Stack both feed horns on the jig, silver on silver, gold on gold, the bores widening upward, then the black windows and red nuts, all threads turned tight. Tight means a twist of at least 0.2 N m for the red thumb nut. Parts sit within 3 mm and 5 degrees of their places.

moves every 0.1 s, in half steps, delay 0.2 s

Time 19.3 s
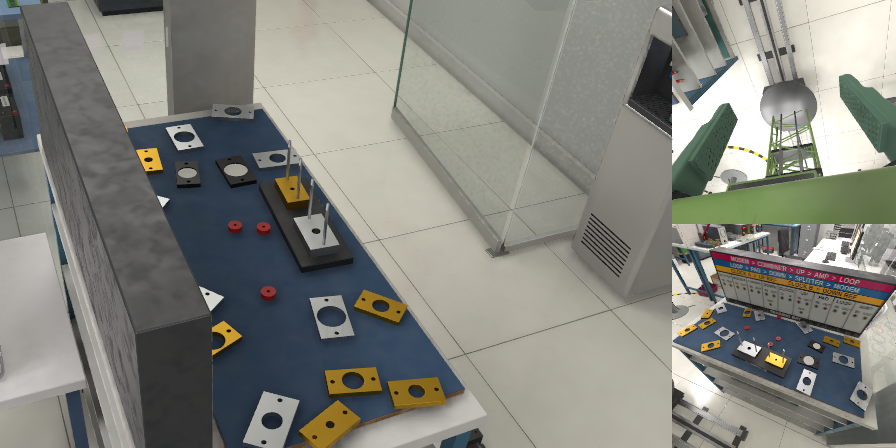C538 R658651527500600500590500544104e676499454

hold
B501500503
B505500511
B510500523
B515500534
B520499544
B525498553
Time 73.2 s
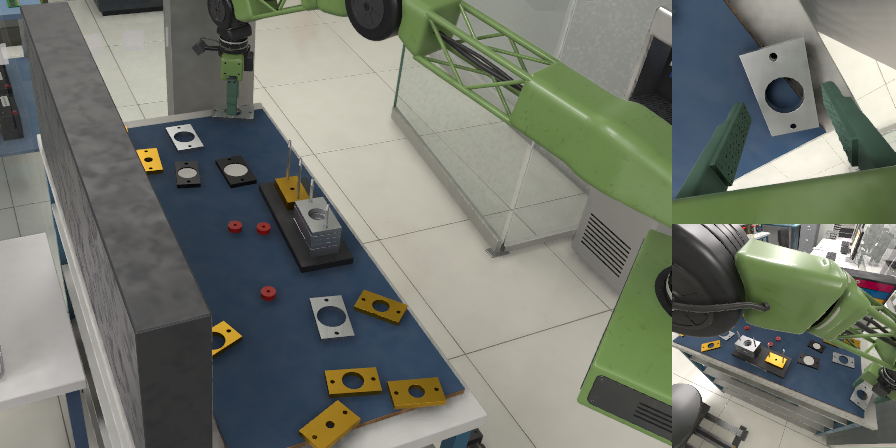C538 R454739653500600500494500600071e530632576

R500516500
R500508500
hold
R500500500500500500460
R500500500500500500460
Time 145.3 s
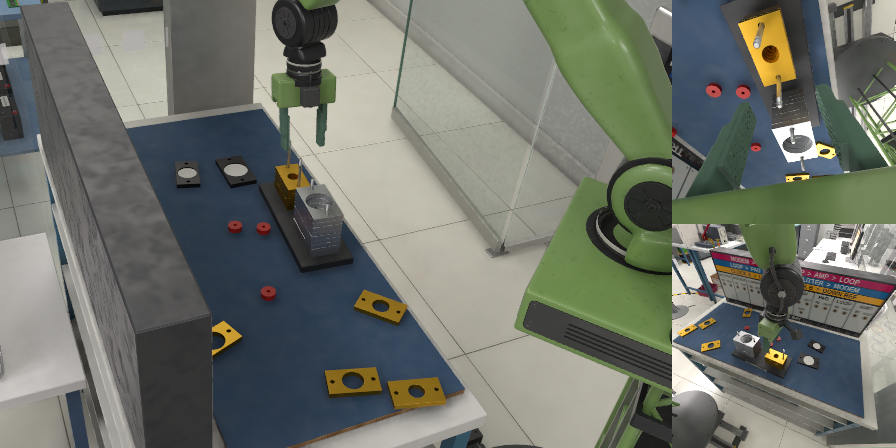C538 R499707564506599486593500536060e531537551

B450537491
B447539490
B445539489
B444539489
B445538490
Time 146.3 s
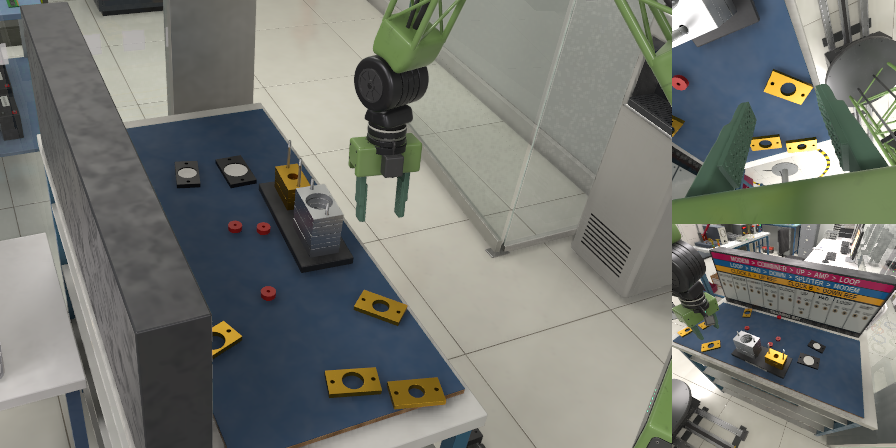C538 R535707513505599485596500529060e566537498

B470520494
B477514495
B485509497
B493504499
hold
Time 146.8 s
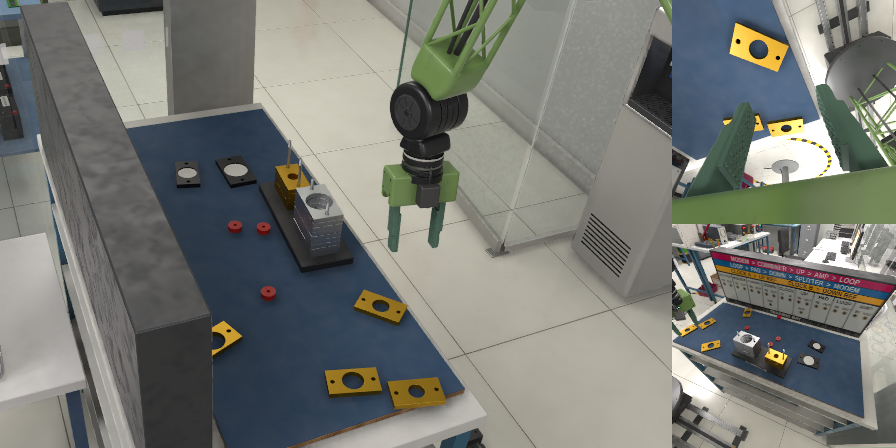C538 R547707496504599485596500527060e577537480

hold
hold
hold
hold
hold
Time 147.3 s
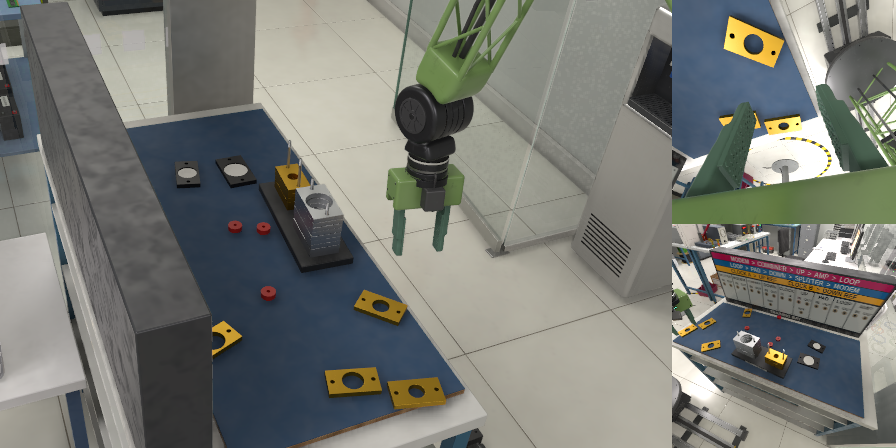C538 R548707495504599485596500527060e578537479

R491506485500480504500
R482514467503458508503
R476520454505444508500
R480522447505438508500
R484524441505436510500
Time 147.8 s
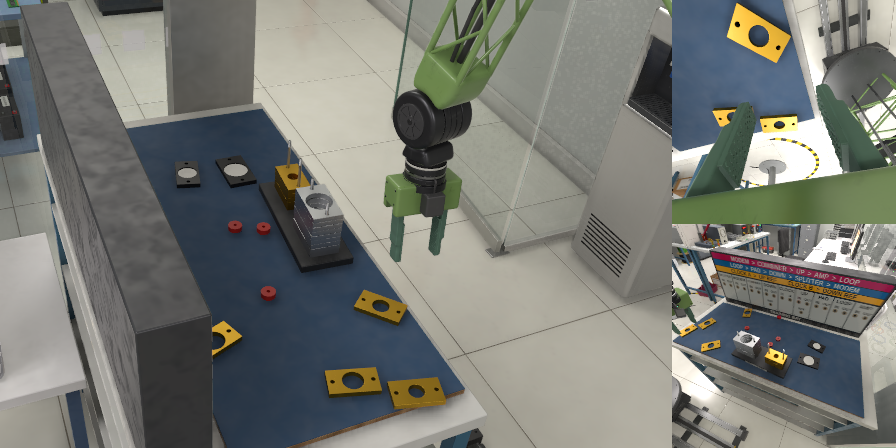C538 R546709491504599487591502541060e576537476

R485524437505434510500
R495524434505434508500
R503524432504436506500
R511520437504446504500
R516516445502458504500
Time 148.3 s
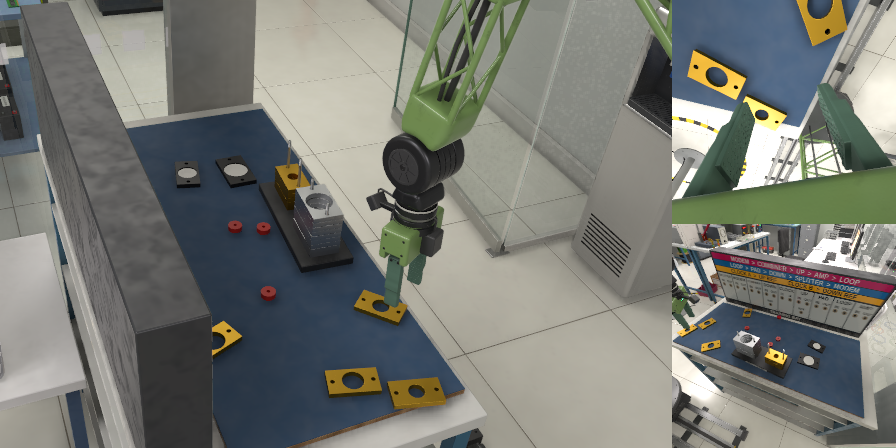C538 R542715475502600493550505586063e566540465

R518514450502464504500
R517514457502468502500
R513516465502474500500
R508514479502484500500
R505508490500492500500
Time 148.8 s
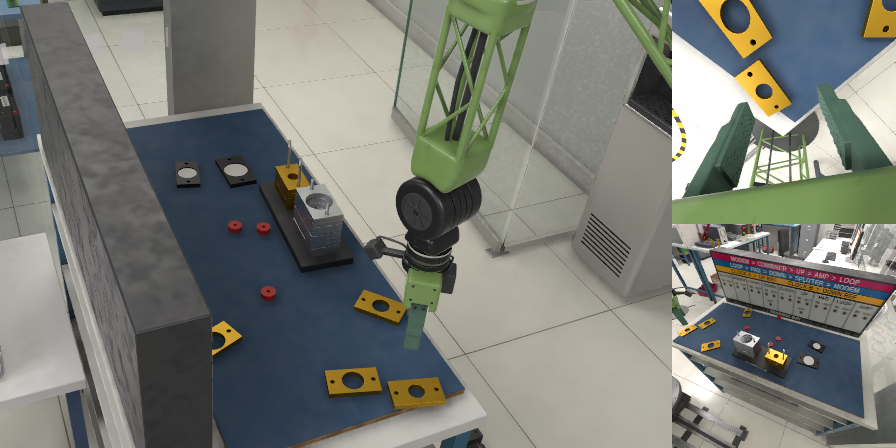C538 R546720460501600497511503599063e559542456

hold
R502502500
hold
R500500500
hold
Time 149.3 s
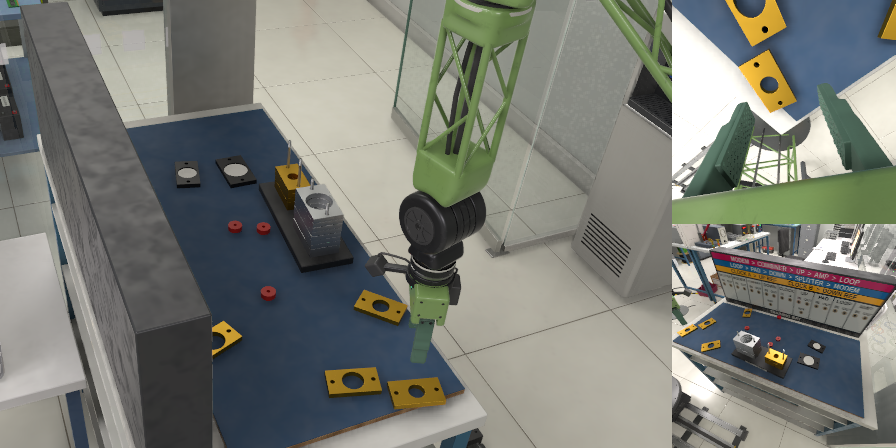C538 R547722457502600498503502600063e557544454

hold
hold
R500500500502500502500
R500502500504500502500
R502508496504496502500
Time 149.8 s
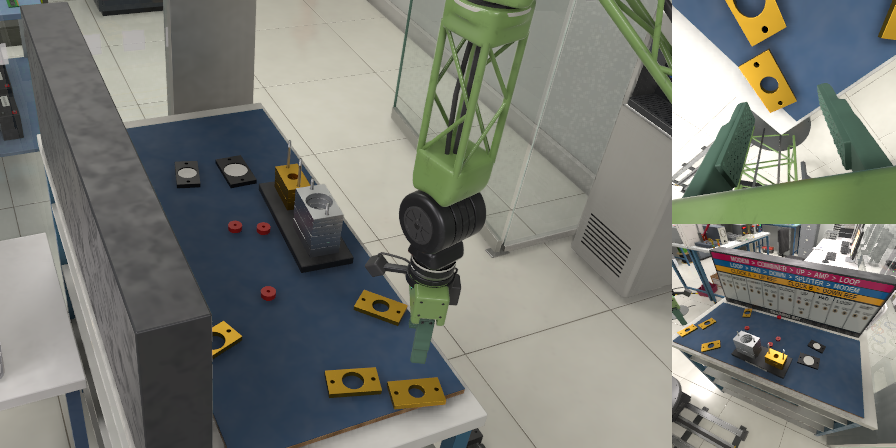C538 R547722457501600498503502600063e557543454

R503518490502490500500
R505524486500486500500
R507524485498486500500
R509526481498482502500
R510536475498478502500
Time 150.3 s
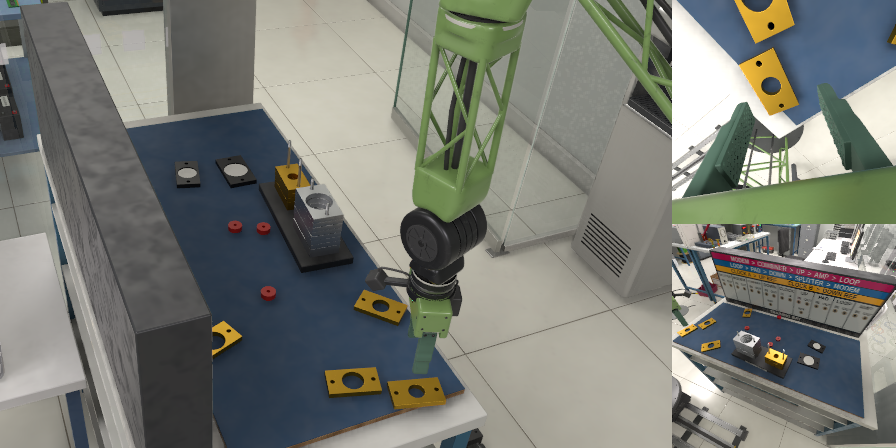C538 R548726455501600501495499600063e554546452

R508534475498480502500
R503516488500490500500
hold
hold
hold
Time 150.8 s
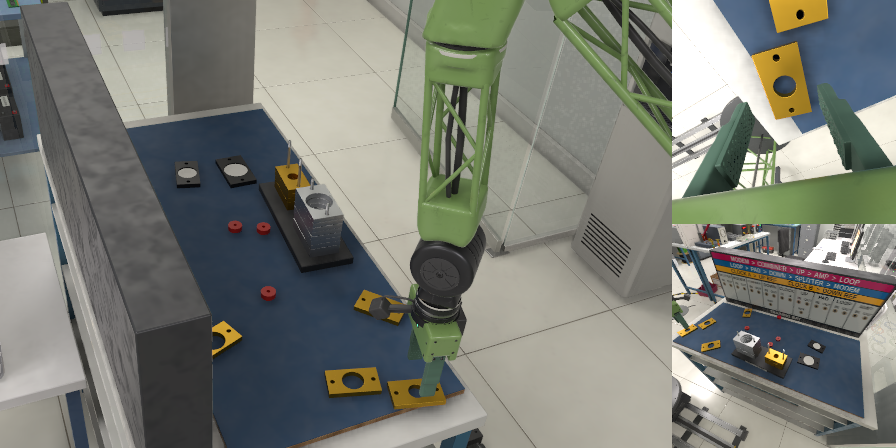C538 R550732450501600500482500598063e547553451

R500524502500498500500
R500546502
R498550502
R500538500
R500528500
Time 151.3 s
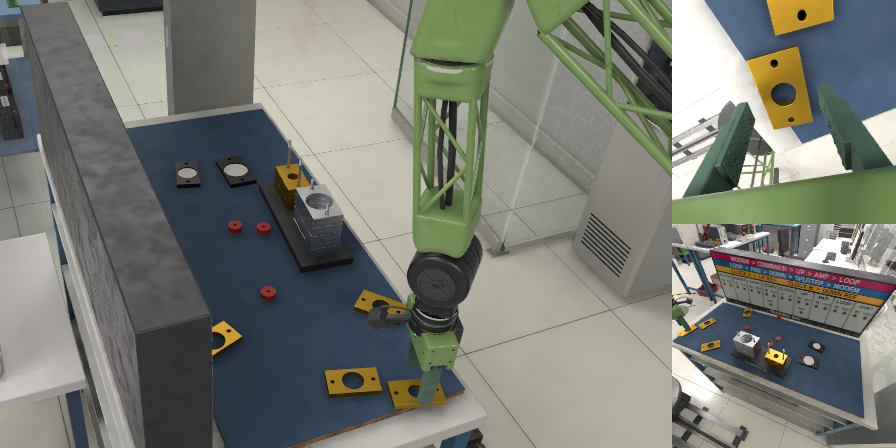C538 R549739451501600500481500598063e544558452

R498522500
R500510500
hold
hold
R500502500500498500460
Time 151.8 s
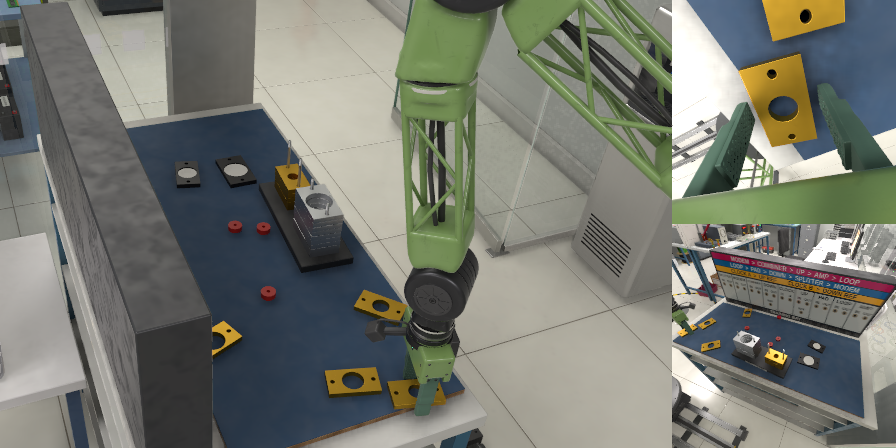C538 R550744451501600500481500598063e539566454

R500502500500498500460
R500500500498500500460
R500500500498502500460
R500500500500500500490
R500500500500500500490
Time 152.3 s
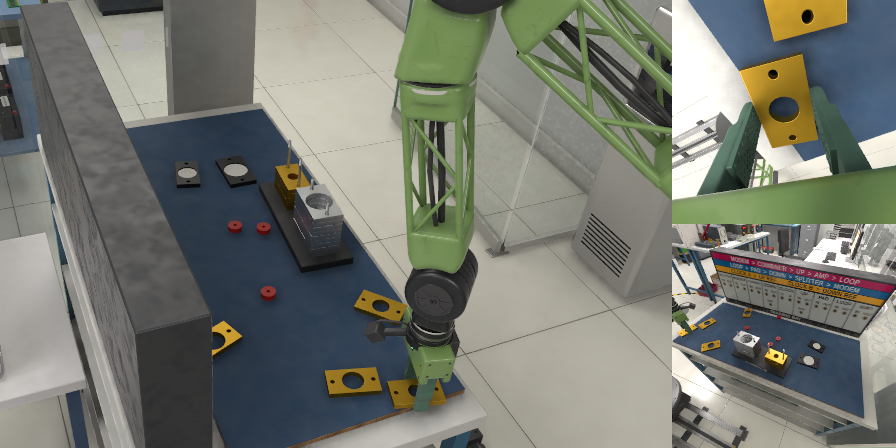C538 R550744451500600500480501598048e539566455

R500500500500500500490
hold
hold
hold
hold
